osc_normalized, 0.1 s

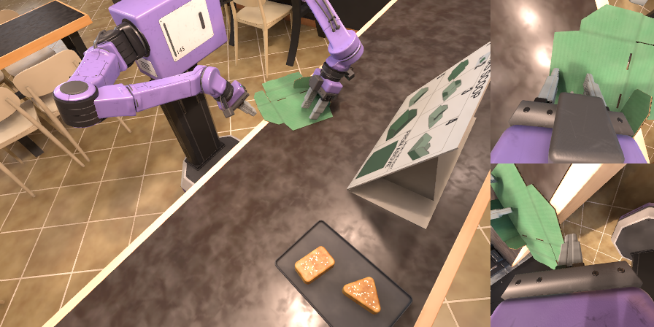R 416 -41 8, 30 49 -82, -42 -70 -58, 0. L 587 57 20, -24 -40 -88, -86 51 0, 50. Base. Camera 948 -538 647, -49 38 -78, 74 65 -15

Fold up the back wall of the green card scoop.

[0.025, 0.037, -0.008, 0.000, 0.000, 0.000, 1.00, -0.005, 0.003, -0.001, -0.006, -0.002, 0.006, -0.06, 0.000, 0.000, 0.000]
